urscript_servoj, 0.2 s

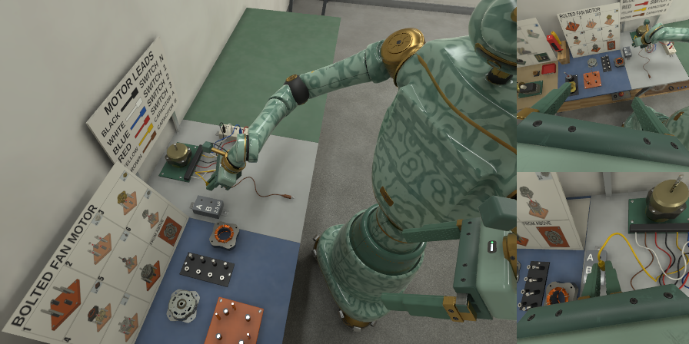R joints 58 31 -61 87 53 -92 93, 622 -222 107, 57 -15 -81, -28 -96 -2, 10. L joints 89 69 -33 130 -114 111 -27, 392 245 479, 55 -40 -73, -75 -62 -22, 110. Torso joints 354. Base. Camera 614 317 883, -15 -57 -81, -96 29 -2
servoj([1.0051, 0.5491, -1.0611, 1.5232, 0.9233, -1.5973, 1.6151]) # right
rq_move(231) # right
servoj([1.5508, 1.2052, -0.5824, 2.2681, -1.9949, 1.9309, -0.4763]) # left
rq_move(0) # left
set_torso([0.354])
set_base([0.000, 0.000, 0.0000])

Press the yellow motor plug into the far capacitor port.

servoj([0.9829, 0.5183, -1.1112, 1.4644, 0.6652, -1.4361, 1.6125]) # right
rq_move(255) # right
servoj([1.5497, 1.2057, -0.5816, 2.2681, -1.9938, 1.9298, -0.4764]) # left
set_base([0.000, 0.000, 0.0001])
